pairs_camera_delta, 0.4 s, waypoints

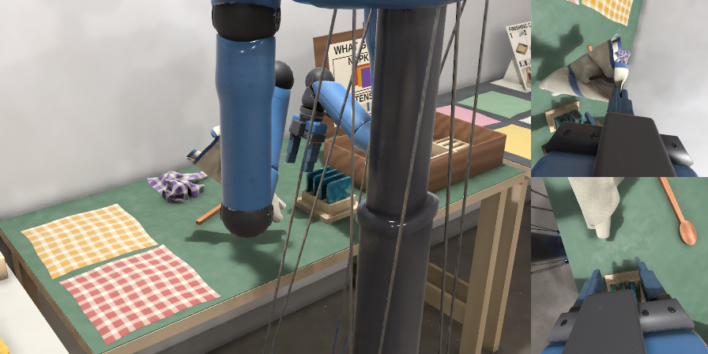R 92 -38 1749, -22 94 25, -59 -34 74, 66. L -75 -133 1566, -43 34 83, -39 -90 17, 2. Base. Camera 1678, -1 -91 -42

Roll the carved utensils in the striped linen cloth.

R: position x=+0 y=+0 z=+0 | L: position x=+0 y=+0 z=+0 rotation rx=+0.1 ry=+0.0 rz=+0.0 grip=+1 | base forward=+0 left=+0 turn_left=+0.0
